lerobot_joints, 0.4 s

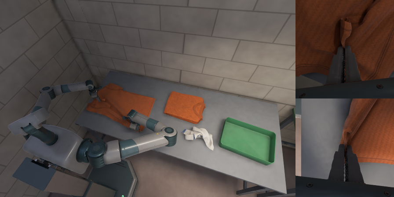R joints 70 55 -97 127 -114 78 -15, 442 -263 53, 0 1 -100, 100 0 0, 4. L joints 71 40 -91 88 76 -76 -5, 641 261 28, 0 0 -100, -82 -57 0, 3. Torso joints 774. Base. Camera -38 -661 1342, 52 27 -81, 33 -94 -10
{"right_j1.pos": 69.6, "right_j2.pos": 55.4, "right_j3.pos": -96.6, "right_j4.pos": 127.2, "right_j5.pos": -114.0, "right_j6.pos": 78.4, "right_j7.pos": -15.0, "right_grip.pos": 3, "left_j1.pos": 71.5, "left_j2.pos": 39.9, "left_j3.pos": -91.5, "left_j4.pos": 87.8, "left_j5.pos": 75.6, "left_j6.pos": -75.9, "left_j7.pos": -5.3, "left_grip.pos": 3, "t1.pos": 773.6, "forward.pos": 0.0, "left.pos": 0.0, "turn_left.pos": 0.0}

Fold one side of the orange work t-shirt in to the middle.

{"right_j1.pos": 67.0, "right_j2.pos": 53.4, "right_j3.pos": -97.6, "right_j4.pos": 125.1, "right_j5.pos": -117.3, "right_j6.pos": 77.5, "right_j7.pos": -13.7, "right_grip.pos": 0, "left_j1.pos": 71.5, "left_j2.pos": 39.9, "left_j3.pos": -91.6, "left_j4.pos": 87.8, "left_j5.pos": 75.4, "left_j6.pos": -76.0, "left_j7.pos": -5.2, "left_grip.pos": 1, "t1.pos": 773.6, "forward.pos": 0.0, "left.pos": 0.0, "turn_left.pos": 0.0}
